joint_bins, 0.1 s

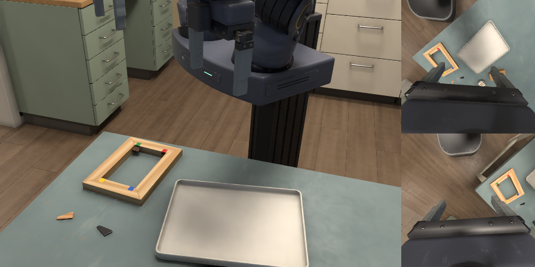R joints -32 41 13 78 -24 78 51, 442 59 1056, 0 0 -100, 0 100 0, 110. L joints 21 12 -2 87 -19 73 -18, 412 434 1054, 0 0 -100, 0 100 0, 110. Torso joints 516. Camera 761 927 1316, -46 -71 -53, -84 54 0

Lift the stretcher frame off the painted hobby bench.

128 129 128 127 128 129 128 162 128 129 128 127 128 128 128 162 128
